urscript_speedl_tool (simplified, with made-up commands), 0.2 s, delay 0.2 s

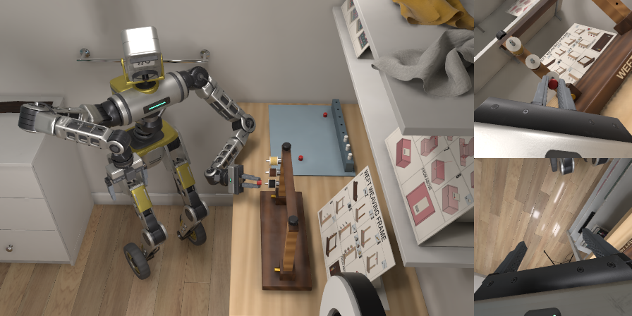R -365 1165 1098, 0 100 0, 79 0 61, 110. L 77 1320 1274, 85 -28 -46, 1 86 -50, 19. Base. Camera 1437, 0 68 73, 100 0 0

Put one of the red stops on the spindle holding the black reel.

right: speedl(in_tool([0.000, 0.000, 0.000, 0.00, 0.00, 0.00]), a=5)
right: rq_move(0)
left: speedl(in_tool([0.002, -0.001, 0.009, 0.00, 0.00, 0.00]), a=5)
left: rq_move(254)
set_base([0.000, 0.000, 0.00])
